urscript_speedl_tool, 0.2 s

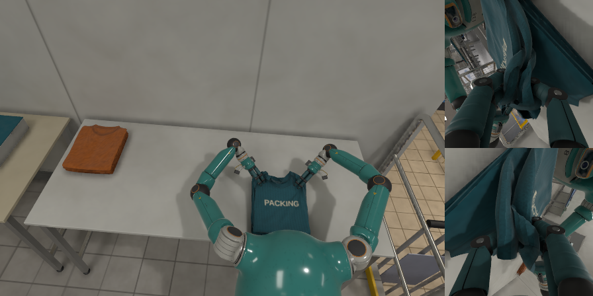R 436 1217 850, -64 60 -49, -26 -76 -59, 3, tips 0 -11 146, 12 9 147, -12 9 148. L 241 1213 860, 60 59 -54, -20 76 62, 2, tips 0 10 145, 12 -10 149, -12 -7 148. Base. Camera 1332, 3 74 67, 100 -4 0

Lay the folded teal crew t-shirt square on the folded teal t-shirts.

speedl(in_tool([0.002, -0.013, 0.001, -0.01, 0.02, 0.06]), a=5) # right
rq_move(255) # right
set_thumb([0.000, 0.000, 0.000]) # right
set_index([0.000, 0.000, 0.000]) # right
set_middle([0.000, 0.000, 0.000]) # right
speedl(in_tool([-0.003, 0.013, 0.002, 0.03, 0.00, -0.08]), a=5) # left
rq_move(255) # left
set_thumb([0.000, 0.000, 0.000]) # left
set_index([0.000, 0.000, 0.000]) # left
set_middle([0.000, 0.000, 0.000]) # left
set_base([0.000, 0.000, 0.00])
